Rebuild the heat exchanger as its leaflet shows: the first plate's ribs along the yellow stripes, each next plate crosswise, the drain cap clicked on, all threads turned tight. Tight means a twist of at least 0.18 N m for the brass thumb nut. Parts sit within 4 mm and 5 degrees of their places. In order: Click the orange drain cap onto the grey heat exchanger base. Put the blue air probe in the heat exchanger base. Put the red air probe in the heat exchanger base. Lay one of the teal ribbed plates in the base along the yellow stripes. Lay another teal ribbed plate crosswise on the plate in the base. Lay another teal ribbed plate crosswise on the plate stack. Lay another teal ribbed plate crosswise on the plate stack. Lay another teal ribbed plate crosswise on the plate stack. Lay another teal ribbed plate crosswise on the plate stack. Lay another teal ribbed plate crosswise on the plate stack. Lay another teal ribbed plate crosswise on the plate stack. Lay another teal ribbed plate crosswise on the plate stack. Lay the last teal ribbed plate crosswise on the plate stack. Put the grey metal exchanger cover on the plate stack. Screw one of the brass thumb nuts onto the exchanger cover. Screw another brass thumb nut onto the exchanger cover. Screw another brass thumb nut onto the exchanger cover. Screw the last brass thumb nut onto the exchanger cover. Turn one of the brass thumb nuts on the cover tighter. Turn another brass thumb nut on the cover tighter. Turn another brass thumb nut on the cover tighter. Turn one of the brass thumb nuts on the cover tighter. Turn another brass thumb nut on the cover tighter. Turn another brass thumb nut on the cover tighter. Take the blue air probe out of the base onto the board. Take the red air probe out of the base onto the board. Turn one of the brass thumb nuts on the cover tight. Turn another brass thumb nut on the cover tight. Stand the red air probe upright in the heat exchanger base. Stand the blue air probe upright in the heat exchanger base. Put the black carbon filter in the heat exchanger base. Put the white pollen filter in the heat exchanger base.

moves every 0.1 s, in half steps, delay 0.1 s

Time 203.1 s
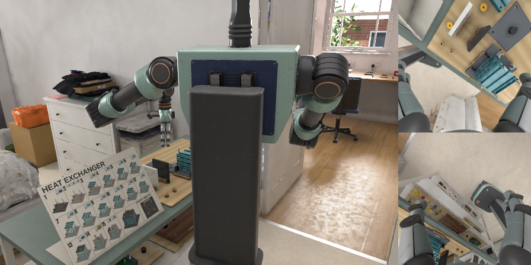C520 R612634589500600499525499403126t500420643i512578644m488579644e591599516 L459629590500600499496501600126t500602626i512398629m488398629e409578528

hold
L469506510498490502500t500493507i500509505m500509505
L435518525498480502500t500488510i500513508m500513508
L412532536498470502500t500488510i500513508m500513508
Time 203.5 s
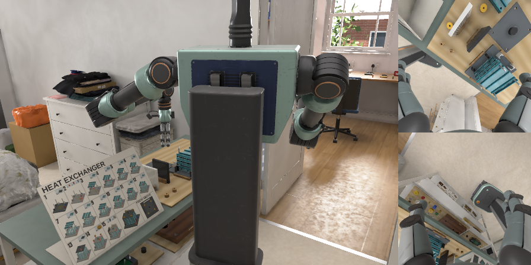C520 R612634589500600499525499403126t500420643i512578644m488579644e591599516 L457630590499600499493501600126t500601627i512400630m488400630e408576528

R498498498 L401542542498464502500t500487510i500512508m500512508
L394546544500458502500t500488508i500512508m500512508
L398546543503456503500t500488508i500511508m500511508
L398548543504454501500t500495503i500505503m500505503
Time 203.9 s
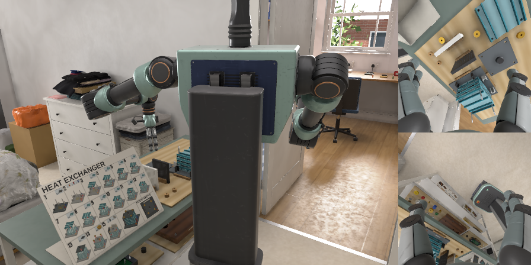C520 R612634589500600499525499403126t500420643i512578644m488579644e591599516 L435639600499600496467503594126t500585640i512416640m488416640e405571529

L399548541504456501500t500494503i500504502m500504502
L401558542504456501500t500499500i500505502m500505502
L409566539506458501500t500498501
L430574530504462501500t500499501i500503502m500503502
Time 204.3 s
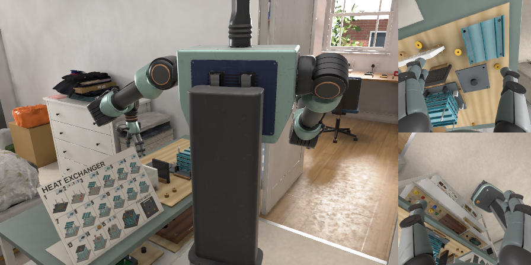C520 R612634589500600499525499403126t500420643i512578644m488579644e591599516 L413650610500600498438502578126t500577644i512423645m488423645e411578532

L453574520502470502500t500497501i500503501m500503501
L466574515502476502500t500498501i500501501m500501501
L482568508502484502500
L495556503502492502500
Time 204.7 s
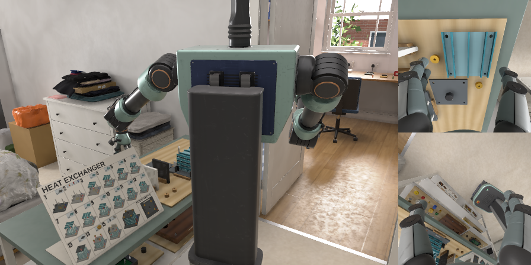C520 R612634589500600499525499403126t500420643i512578644m488579644e591599516 L400667615501600499421501561126t500575645i512426646m488426646e423586542

L502526500
L502504498
hold
hold
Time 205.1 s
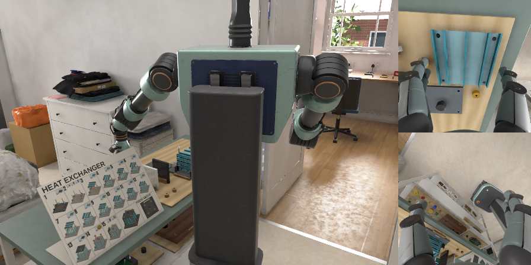C520 R612634589500600499525499403126t500420643i512578644m488579644e591599516 L399675616500600500419500558126t500575645i512426647m488426647e429587548

hold
hold
hold
L505494497
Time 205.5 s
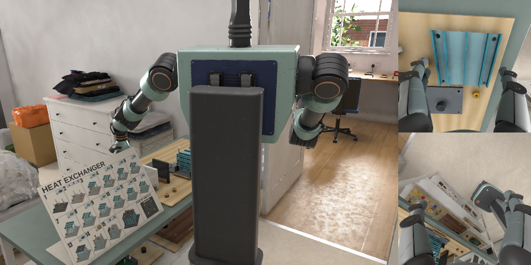C520 R612634589500600499525499403126t500420643i512578644m488579644e591599516 L399675616500600500419500558126t500575645i512426647m488426647e429587548

L503494497
hold
hold
L502466498t500502499i500498499m500498499
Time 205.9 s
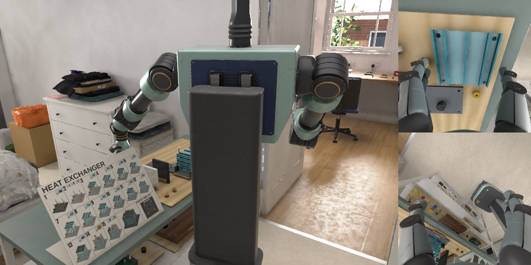C520 R612634589500600499525499403126t500420643i512578644m488579644e591599516 L399674616500600500419500558126t500575645i512426647m488426647e429587548

L502442498500498500500t500506497i500494497m500494497
L501456494
hold
hold
